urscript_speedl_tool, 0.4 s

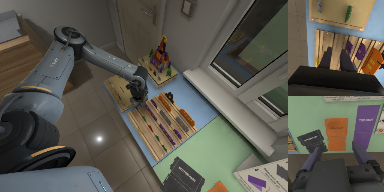R 415 582 -205, 0 100 0, 68 0 -74, 94. L -28 728 303, 0 100 0, 83 0 56, 28. Base. Head 47 63. Camera 836, 0 89 46, 100 0 0

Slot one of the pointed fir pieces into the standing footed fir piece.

speedl(in_tool([0.000, 0.000, 0.000, 0.00, 0.00, 0.00]), a=5) # right
rq_move(0) # right
speedl(in_tool([-0.133, -0.023, 0.000, 0.00, 0.00, 0.00]), a=5) # left
rq_move(179) # left
set_base([0.000, 0.000, 0.000])
set_head([0.00, 0.00])
